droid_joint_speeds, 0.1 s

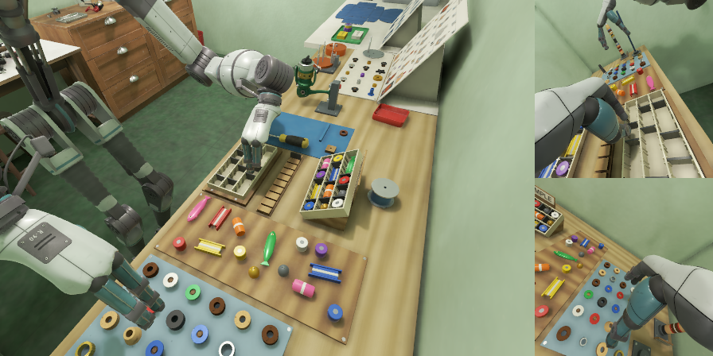R joints 26 34 3 129 30 -93 19, 583 -333 172, 0 0 -100, 100 0 0, 119, tips 21 -14 152, 30 130 154, 6 130 155. L joints 34 30 -19 110 70 -77 -45, 577 102 54, 0 -19 -98, -25 95 -19, 0, tips 21 -43 153, 25 -74 155, 9 -54 90. Torso joints 494. Base. Camera 876 -366 582, -33 60 -73, 89 45 -3

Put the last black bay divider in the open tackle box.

[0.00, 0.00, 0.01, 0.01, 0.01, 0.00, 0.00, 0.00, 0.000, 0.000, 0.000, 0.000, 0.000, 0.000, 0.000, 0.000, 0.000, 0.14, 0.07, 0.23, -0.36, 0.24, -0.16, -0.34, 0.99, 0.000, 0.000, 0.000, 0.000, 0.000, 0.000, 0.000, 0.000, 0.000, -0.003, 0.000, 0.000, 0.00]
